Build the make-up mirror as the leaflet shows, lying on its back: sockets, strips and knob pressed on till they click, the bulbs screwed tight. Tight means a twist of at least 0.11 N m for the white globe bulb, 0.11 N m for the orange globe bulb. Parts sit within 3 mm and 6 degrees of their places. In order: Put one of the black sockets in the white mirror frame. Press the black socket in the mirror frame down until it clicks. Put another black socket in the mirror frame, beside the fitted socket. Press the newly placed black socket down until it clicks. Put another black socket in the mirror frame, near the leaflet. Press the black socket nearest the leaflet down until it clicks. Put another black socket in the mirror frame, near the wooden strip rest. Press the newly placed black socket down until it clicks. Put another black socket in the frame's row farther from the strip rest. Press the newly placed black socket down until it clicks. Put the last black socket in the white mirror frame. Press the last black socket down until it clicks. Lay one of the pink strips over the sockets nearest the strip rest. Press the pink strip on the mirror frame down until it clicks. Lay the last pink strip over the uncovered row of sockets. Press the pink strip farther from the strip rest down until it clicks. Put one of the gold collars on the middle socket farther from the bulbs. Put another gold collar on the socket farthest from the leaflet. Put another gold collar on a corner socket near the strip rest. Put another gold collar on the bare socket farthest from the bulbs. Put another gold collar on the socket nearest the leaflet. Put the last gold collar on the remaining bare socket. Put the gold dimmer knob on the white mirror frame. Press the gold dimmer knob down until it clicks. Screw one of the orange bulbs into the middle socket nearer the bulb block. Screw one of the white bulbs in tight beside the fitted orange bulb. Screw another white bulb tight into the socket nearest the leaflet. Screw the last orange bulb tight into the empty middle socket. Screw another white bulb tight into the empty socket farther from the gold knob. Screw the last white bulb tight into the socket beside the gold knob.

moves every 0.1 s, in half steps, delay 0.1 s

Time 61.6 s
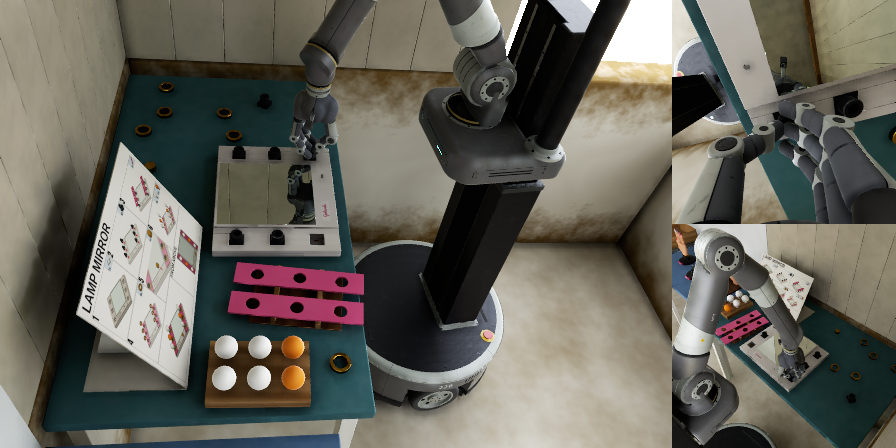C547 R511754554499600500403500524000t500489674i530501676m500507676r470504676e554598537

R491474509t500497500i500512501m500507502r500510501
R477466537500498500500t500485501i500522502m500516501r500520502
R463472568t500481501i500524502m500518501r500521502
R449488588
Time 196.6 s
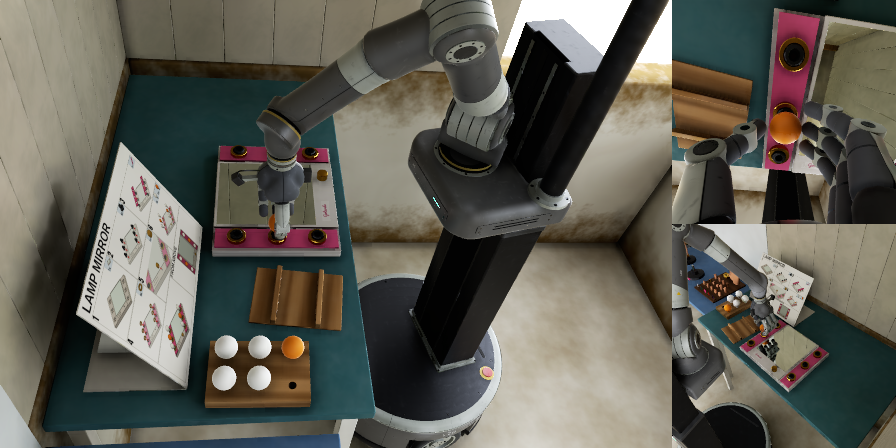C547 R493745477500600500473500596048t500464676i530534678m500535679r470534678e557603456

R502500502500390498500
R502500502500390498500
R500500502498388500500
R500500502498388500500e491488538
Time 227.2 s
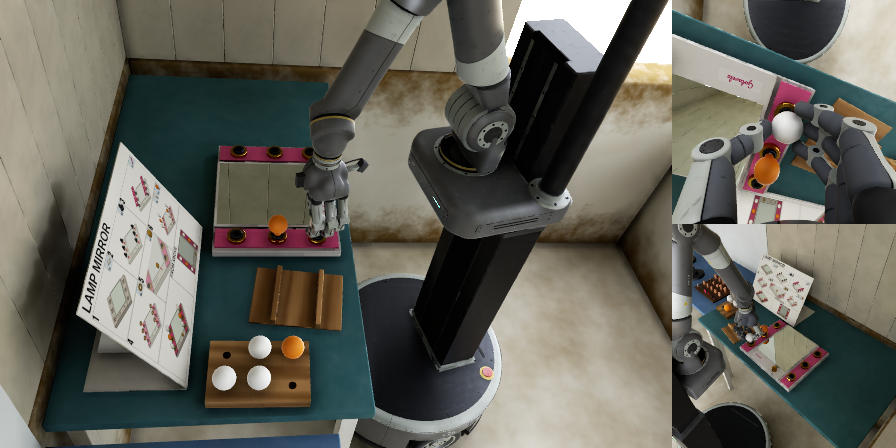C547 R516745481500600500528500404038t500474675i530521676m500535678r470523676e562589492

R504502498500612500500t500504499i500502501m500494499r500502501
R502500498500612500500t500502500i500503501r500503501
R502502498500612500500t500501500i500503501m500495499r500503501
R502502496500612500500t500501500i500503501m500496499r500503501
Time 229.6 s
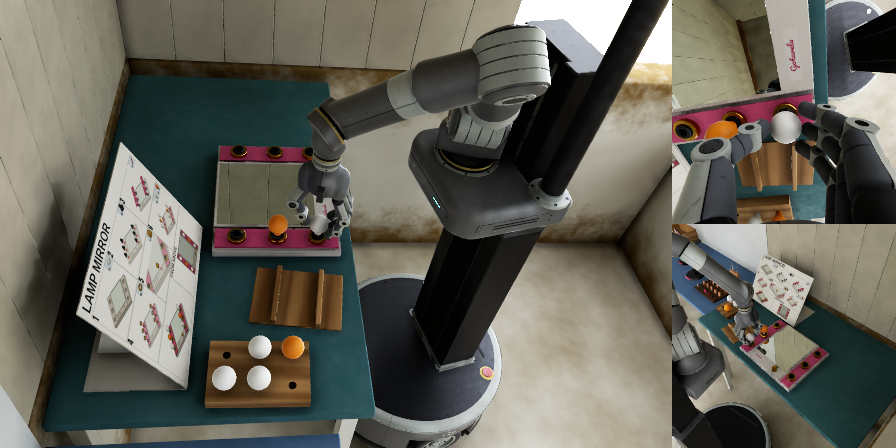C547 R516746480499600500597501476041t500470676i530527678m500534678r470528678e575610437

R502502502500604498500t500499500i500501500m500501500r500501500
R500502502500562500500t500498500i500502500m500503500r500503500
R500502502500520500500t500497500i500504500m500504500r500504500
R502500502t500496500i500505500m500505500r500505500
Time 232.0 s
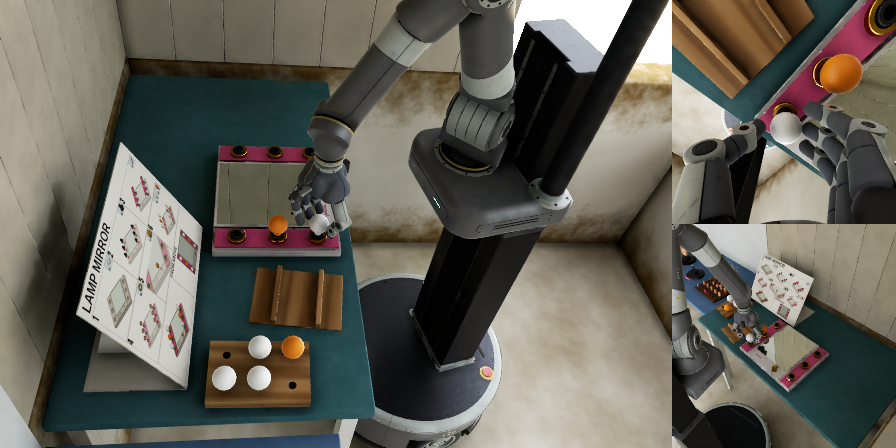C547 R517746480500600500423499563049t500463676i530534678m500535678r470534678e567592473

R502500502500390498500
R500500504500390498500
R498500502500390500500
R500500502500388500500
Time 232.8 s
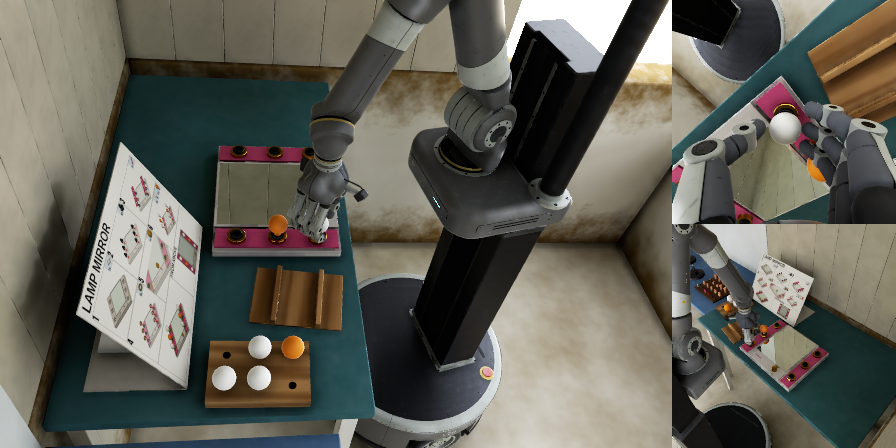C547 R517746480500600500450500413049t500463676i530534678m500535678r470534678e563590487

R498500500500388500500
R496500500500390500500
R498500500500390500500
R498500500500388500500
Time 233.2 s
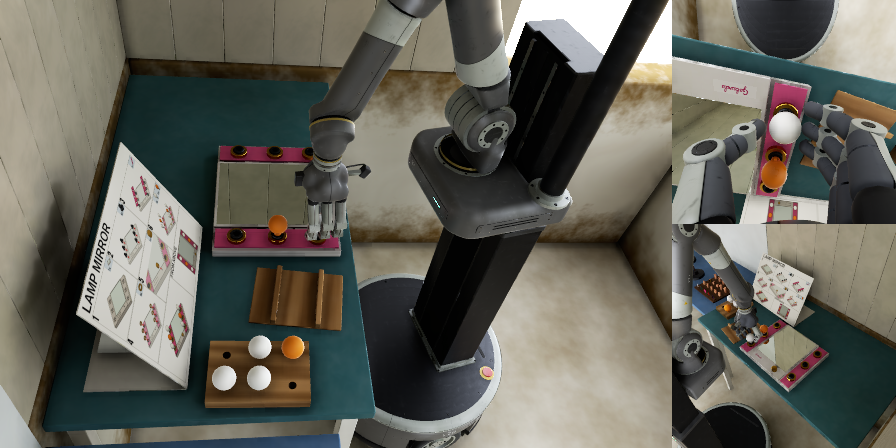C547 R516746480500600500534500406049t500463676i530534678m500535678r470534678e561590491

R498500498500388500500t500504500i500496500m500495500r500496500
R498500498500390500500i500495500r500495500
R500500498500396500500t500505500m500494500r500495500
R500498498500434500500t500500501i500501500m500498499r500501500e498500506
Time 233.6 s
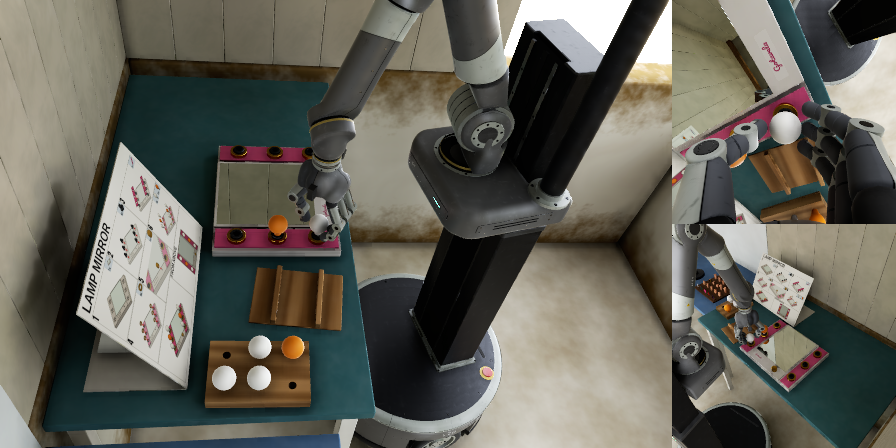C547 R516746480500600500593500465044t500466676i530531678m500533679r470531678e559590496

R498500500500482500500t500505499i500499500m500496499r500499500
R498500502500542500500t500513496i500494498m500492497r500494498
R500500504500592500500t500522492i500489497m500487496r500489497
R502500502500614500500i500490497m500486496r500490497
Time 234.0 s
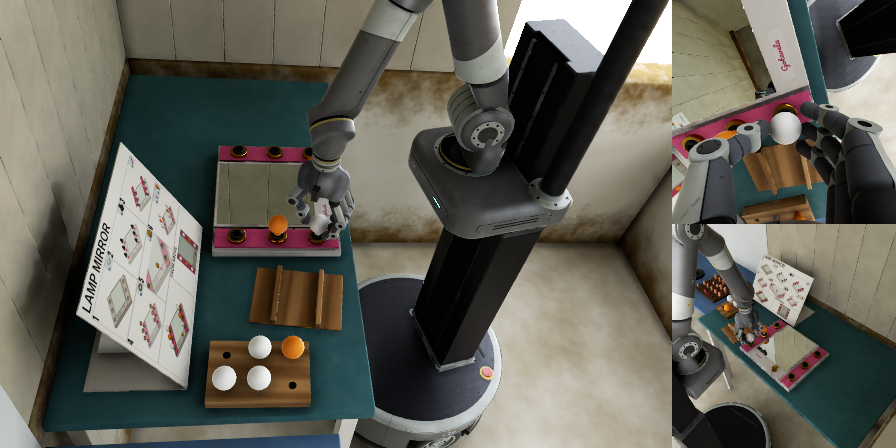C547 R516746480500600500592500460039t500471675i530527677m500533678r470527677e559590497

R502500500500616500500t500517495i500492499m500482496r500492499
R504500500500614500500t500512497i500497500m500484497r500497500
R504500498500614500500t500509498i500501501m500485497r500500501
R504500498500616500500t500504499i500504501m500487497r500504501
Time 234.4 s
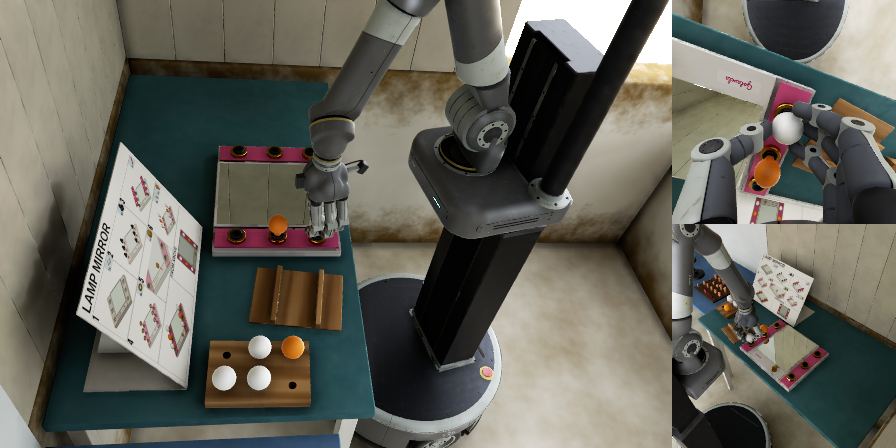C547 R516746481500600500527500404038t500473674i530519675m500535679r470519675e561590492

R502500498500616500500t500502500i500505502m500489498r500505502
R502500498500614500500t500501500i500505501m500490498r500505501
R502502498500614500500t500500501i500504501m500491498r500504501e509502472
R502502498498614500500t500500501i500503501m500493499r500503501
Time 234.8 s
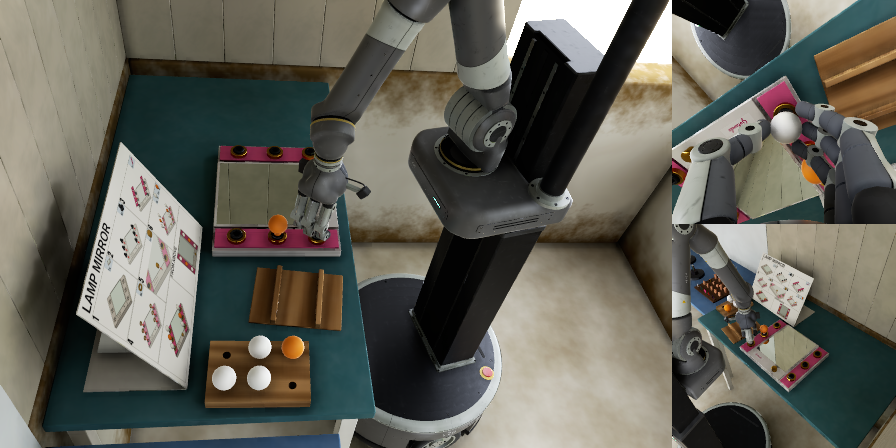C547 R517746480500600500441500419039t500471675i530524677m500533679r470524677e562590487

R502502500498614500500i500502501r500503501
R502502500500614500500t500500499i500502501
R502502498500614500500t500500499
R502502498500614500500m500495499e507506462
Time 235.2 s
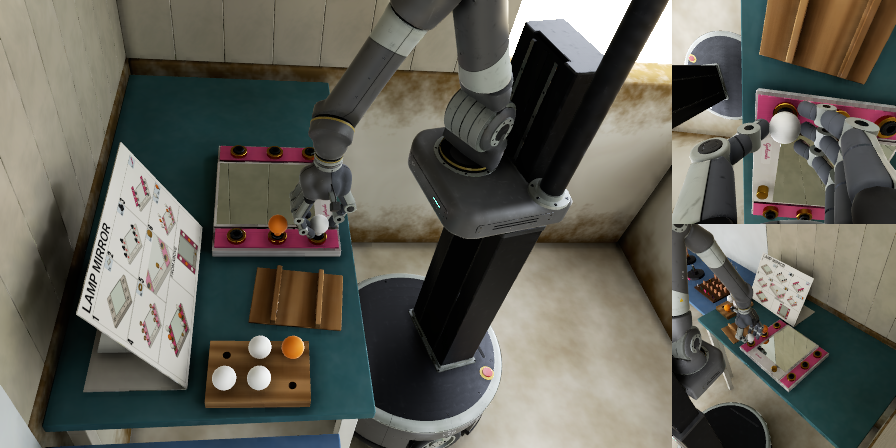C547 R517746480500600500400500494040t500469676i530527678m500532679r470526678e564590481

R502502498500616500500t500501500i500501500
R500502498500614500500t500504500i500500499m500494499r500499500
R500502498500614500500t500506499i500498499m500492498r500498499
R500502498500614500500
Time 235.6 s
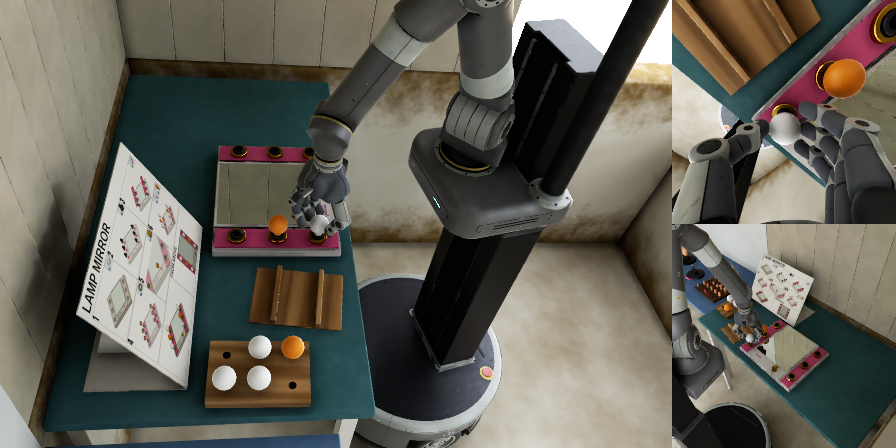C547 R517746480500600500433500574040t500469676i530527678m500532679r470526678e566592473

R500502498500614500500i500499500m500493498
R500502498500614500500t500503499r500501500
R500502500500612500500t500501500i500501501m500494499
R498502500500614500500e516528435
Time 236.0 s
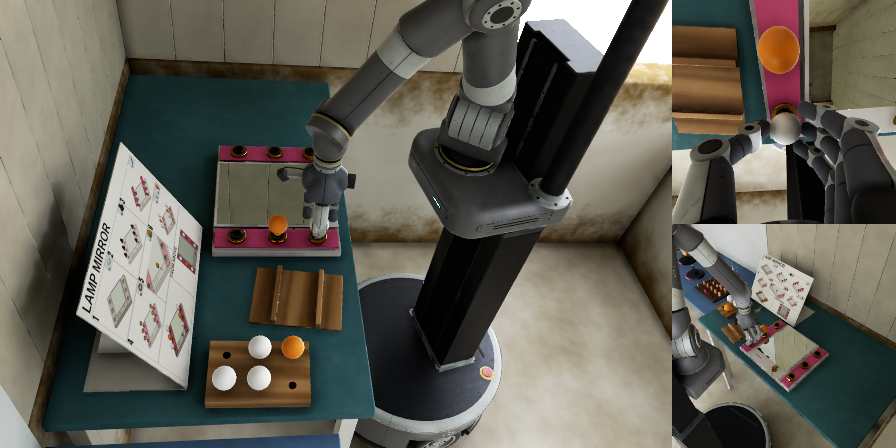C547 R517747479500600500515500599040t500470676i530526677m500533679r470525677e568594464

R498502500500614500500i500501500
R498502500500614500500t500501500
R498502500500614500500t500503499m500492498
R498502502500610500500t500510497i500496499m500489497r500496499
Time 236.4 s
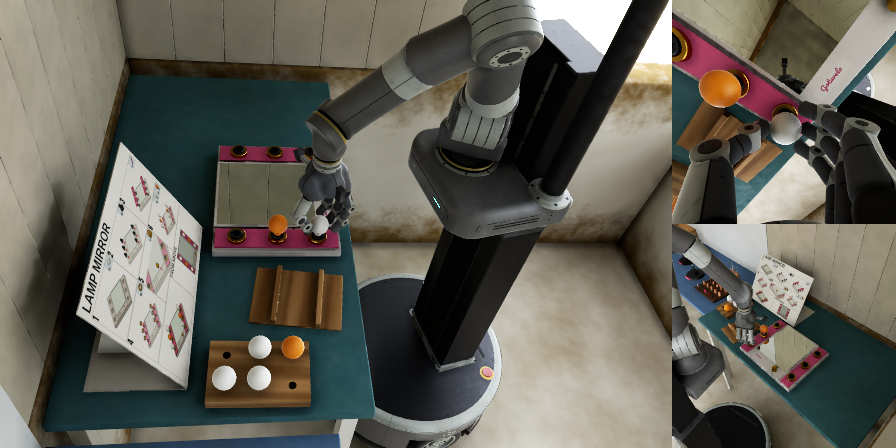C547 R516747480500600500586500550041t500469676i530527678m500533679r470526677e572601449

R496504502500606500500t500519494i500492498m500484496r500492498
R494506504500602498500t500523492i500489497m500482495r500490497
R496506506500596498500t500521493m500481495
R498506506500582500500i500494499m500476494r500494499
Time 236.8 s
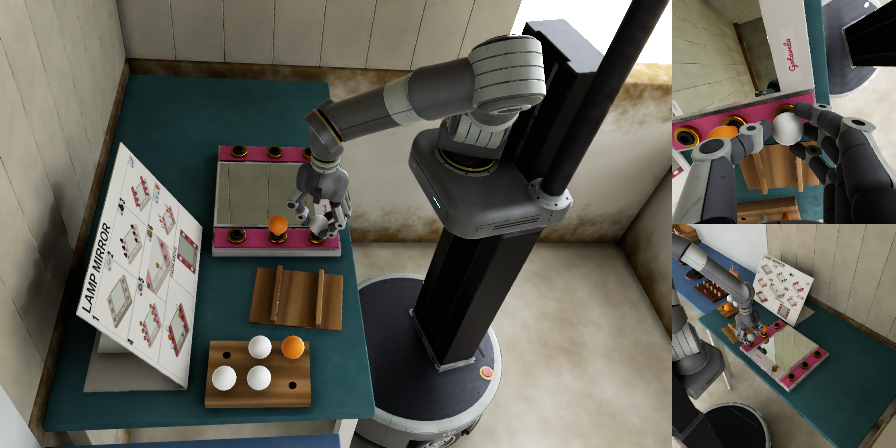C547 R515747480500600500596500472038t500474674i530518675m500535679r470518675e574613435

R502504504500570500500t500518494m500473493
R504502504500558500500m500471492
R504502502500544500500t500516495i500501501m500475494
R502502500500526498500t500514496i500504502m500478495r500499500
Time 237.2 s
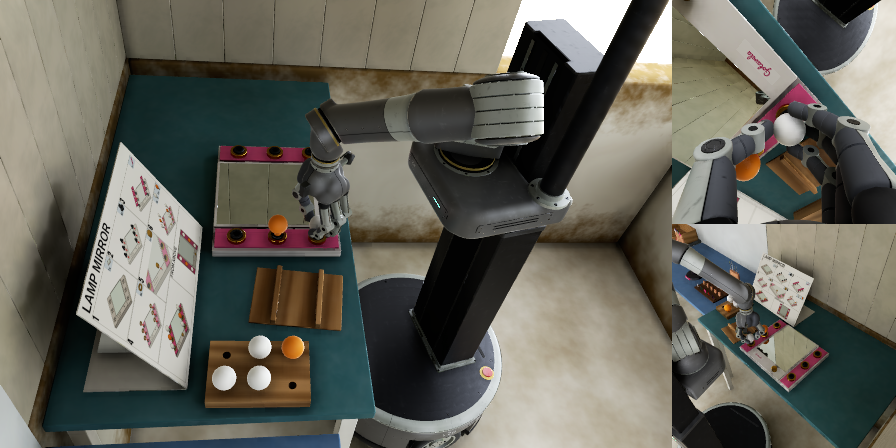C547 R515748481499600500571501430038t500475674i530513674m500536679r470515675e576622426

R502502500t500512496i500506502m500479495r500501500
Rt500510497i500507502m500480495e496494506
Rt500507498m500481496r500502501
Rt500506498i500503501r500503501
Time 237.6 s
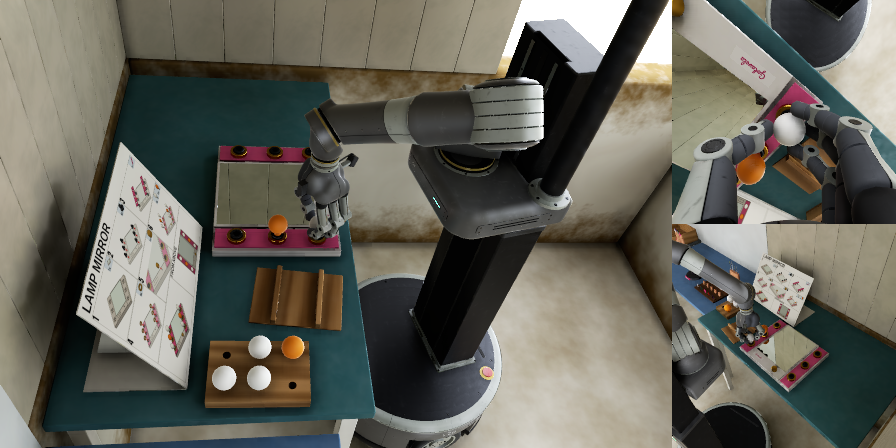C547 R515748481500600500566500425039t500475675i530518676m500537680r470516675e576623425

Rt500505499i500499500m500484497r500502501
R502500498t500502500i500499500m500495500r500500499
R504500498t500501500m500501500r500499499
R504500496t500499500i500502500m500503500r500501500
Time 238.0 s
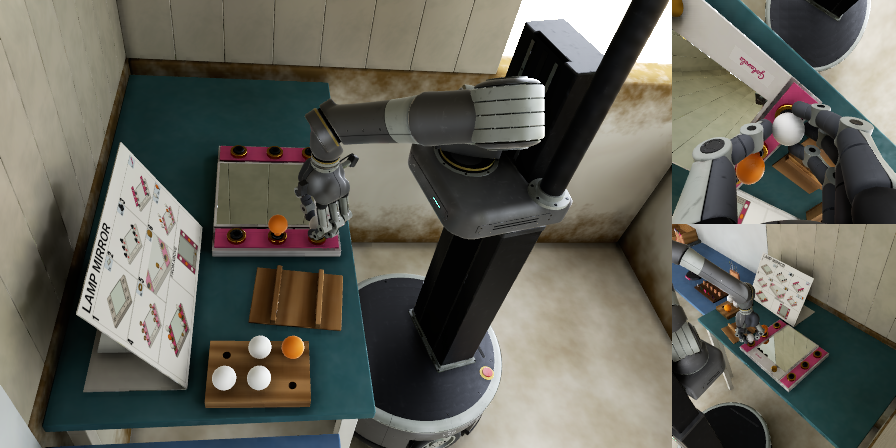C547 R516747481500600500566500425040t500473675i530519676m500536680r470517675e576623425

R504496496t500498499i500504500m500504499r500503500
R504486498t500497499i500505500m500505499r500505500e516506489
R502474496500494500500t500493500i500513501r500513502e523512485
R495464478500476500500t500493500i500512501m500500499r500514502e534492499
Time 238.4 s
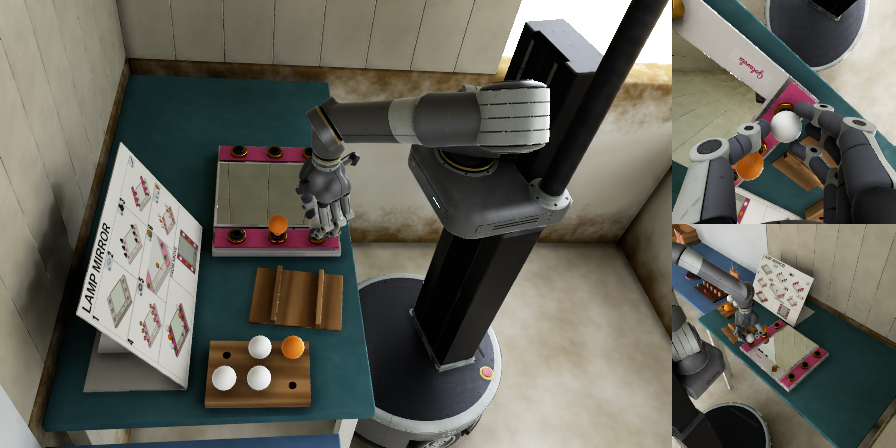C547 R516745480500600500566500425048t500470675i530523676m500540679r470520675e578624425

R487460460500456500500t500494501i500510501m500496499r500512502
R480474443500434500500m500494499
R478490431500420500500
R475498425500416500500r500502501
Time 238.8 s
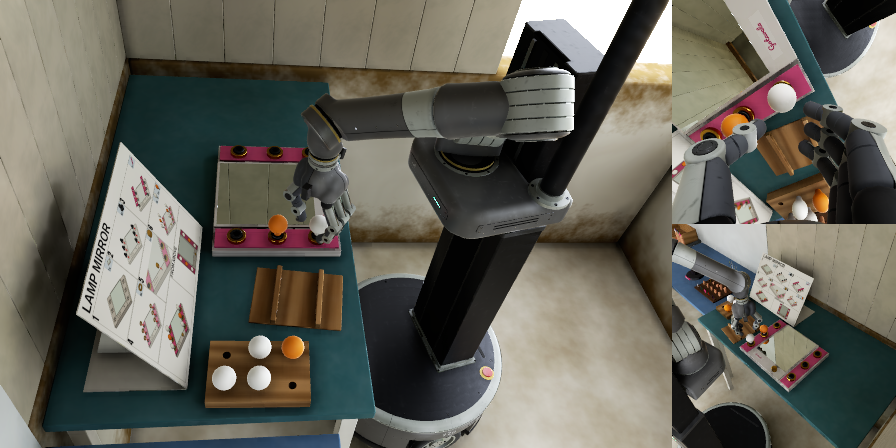C547 R513738470500600500590500457051t500463676i530534678m500537678r470533677e586619427

R475498425500414500500
R475498425500416500500e487466534
R475498425498416500500e479464537
R473498425498416500500e479476529
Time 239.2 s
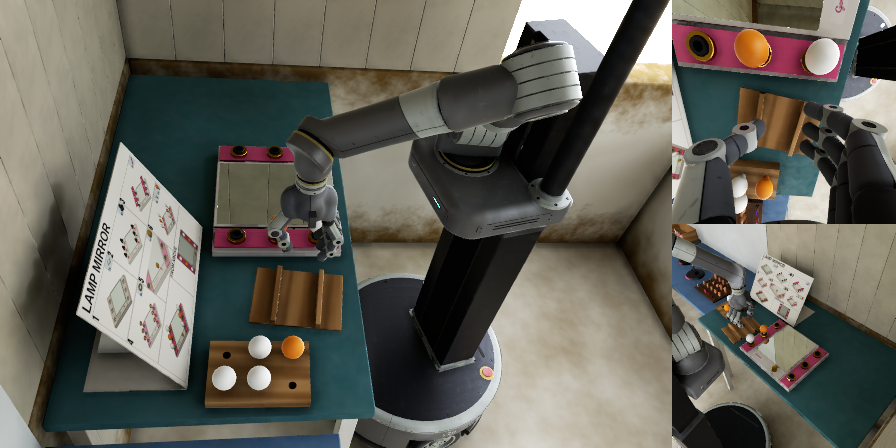C547 R507738453500600501598500522049t500463676i530534678m500536678r470535678e586613432

R475498423500416500500
R477498423500414500500
R477498425498414500500
R475498427498416500500
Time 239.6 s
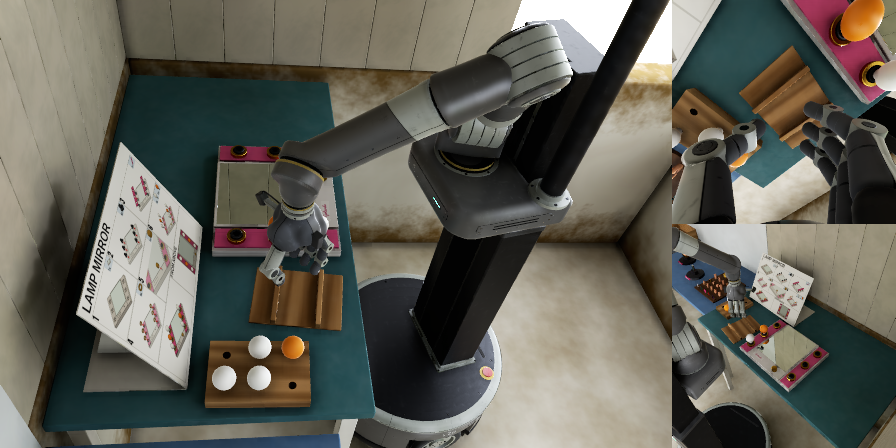C547 R502738436500600501562499578049t500463676i530534678m500536678r470535678e581609437

R475496425498416500500
R475498423498416500500
R475498425498416500500
R475498425498416500500
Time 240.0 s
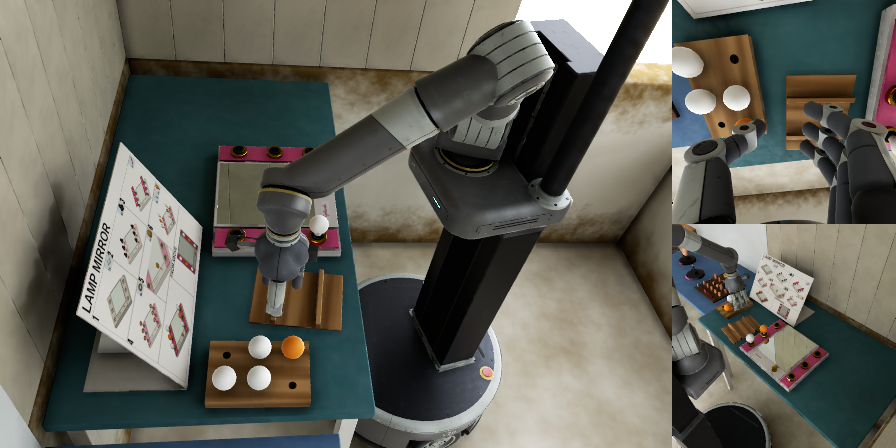C547 R496737419500600501501499600049t500463676i530534678m500536678r470535678e575610438

R475498427498416500500
R480506433498424500500
R480512445498436500500
R487520468498462500500
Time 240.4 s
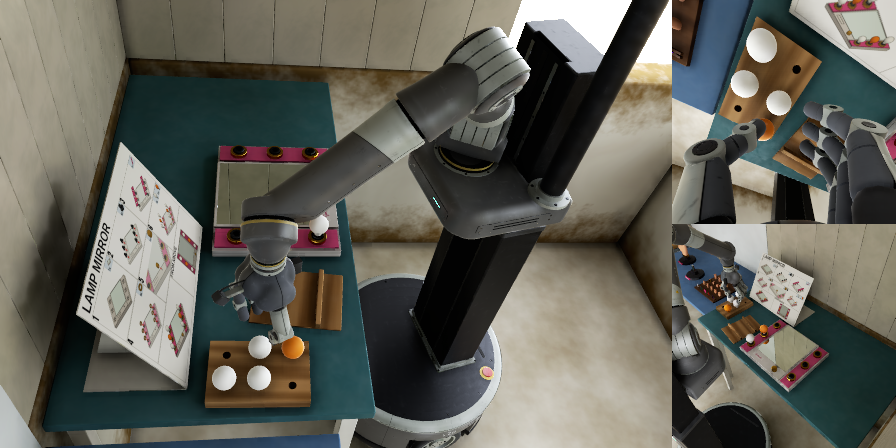C547 R491738403500600500443500582049t500463676i530534678m500535678r470535678e567613437

R496524488498488500500
R500516498
hold
R502500502
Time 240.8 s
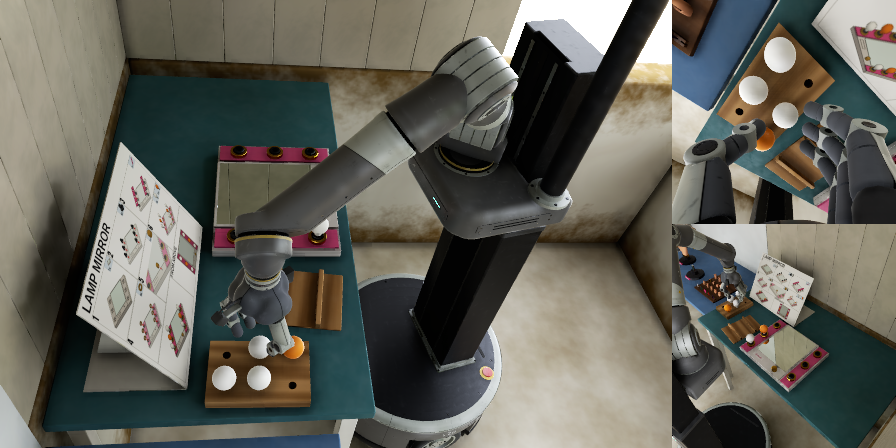C547 R490742400500600500434500575049t500463676i530534678m500535678r470535678e563617435

R502500500500500500500
hold
R500500500
hold
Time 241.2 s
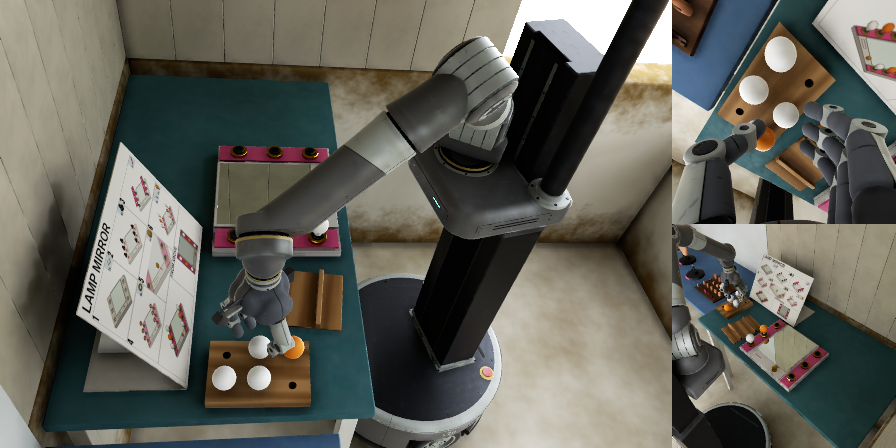C547 R490742400500600500434500575049t500463676i530534678m500535678r470535678e563617435

hold
R500508500
R500520498
R498536498
R498544498500500502500t500501500
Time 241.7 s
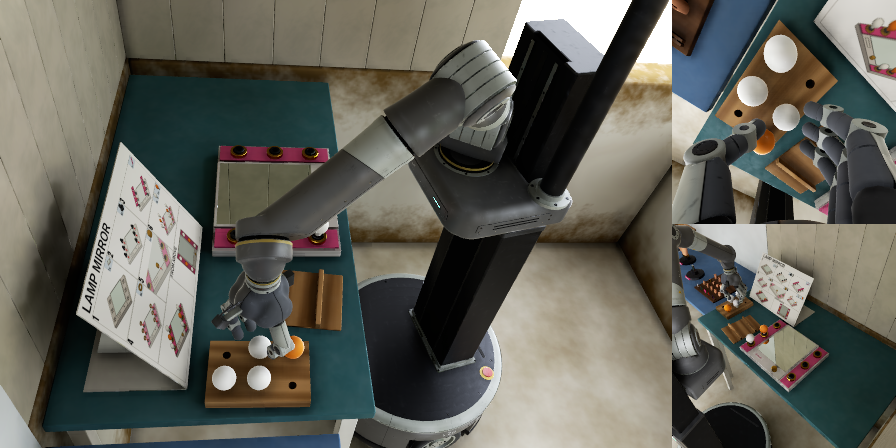C547 R490745400500600500434500575049t500463676i530534678m500535678r470535678e563618435

R498536500t500504499i500499500m500498499r500498499
R500522500t500503500i500498501m500497500r500496500
R500512500t500505500i500496500m500495500r500495500
Rt500504500i500496500r500496500
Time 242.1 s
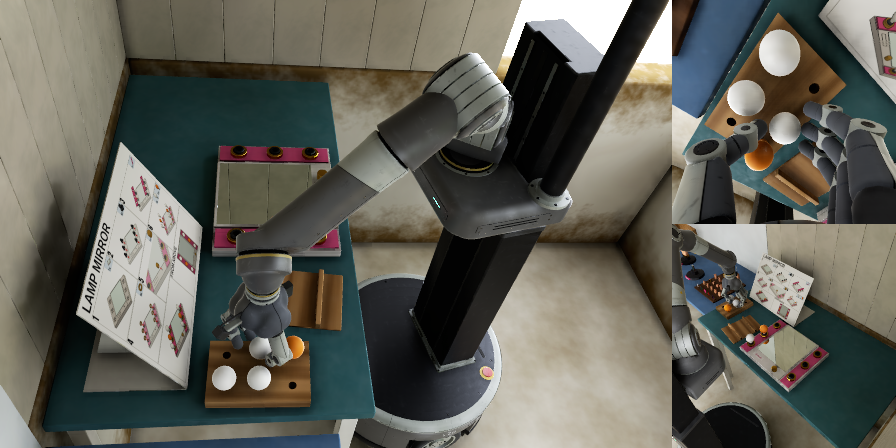C547 R490752399500600500434500575045t500465676i530533678m500534678r470533678e561622432

R500500500t500504500i500495500m500495500r500495500
Rt500502500i500499500m500499500r500499500
Rt500506498i500498499m500497499r500498499
Rt500510497i500497499m500495498r500497499
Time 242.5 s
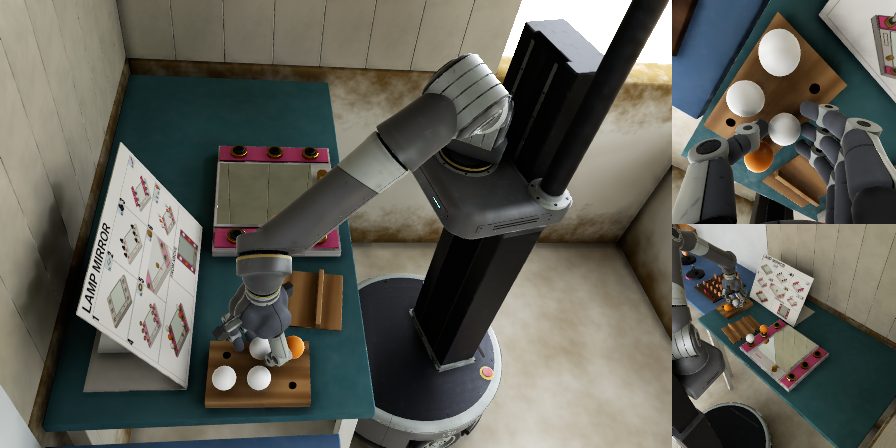C547 R490752399500600500434500575042t500467676i530529678m500532678r470529678e561622432

R500498500t500511497m500493498r500496499
R500486500i500496499m500491498r500496499
R498470502500496500500m500489498r500497499
R497452514500480500500t500508498i500497500m500488498r500497500
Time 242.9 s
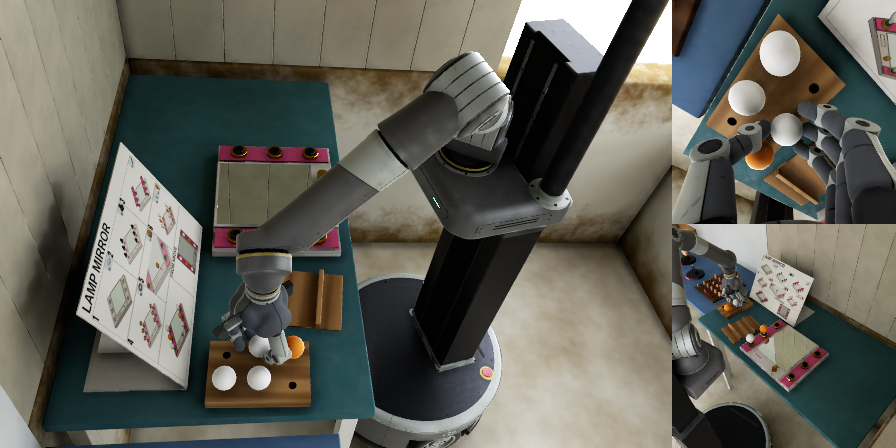C547 R490750399500600500434500575040t500471675i530526677m500534678r470525677e561621432

R493446530500458500500
R488462548500432500500t500509498e486462545
R482484561502412498500i500499500r500499500
R480494565502404498500
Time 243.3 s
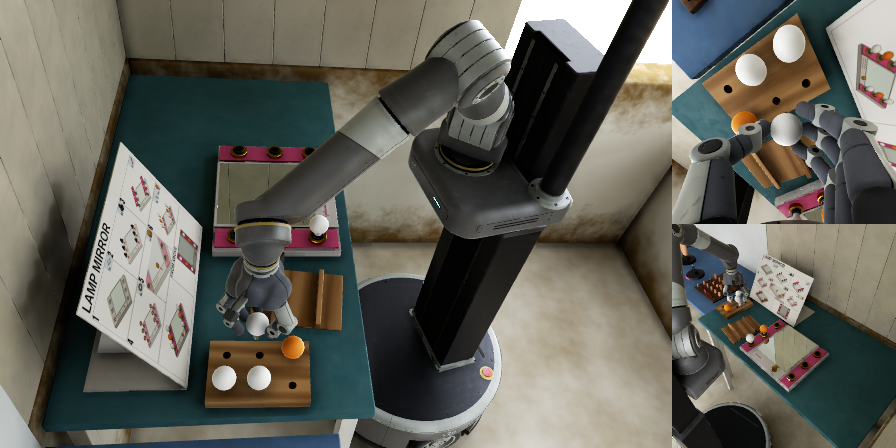C547 R488741408499600500410499543039t500471675i530523677m500534678r470523677e560613440

R480496565500402500500
R484494567500402500500t500507498m500489498
R482494565500404498500t500506499m500490498
R480494565500404498500t500505499i500501500r500501500
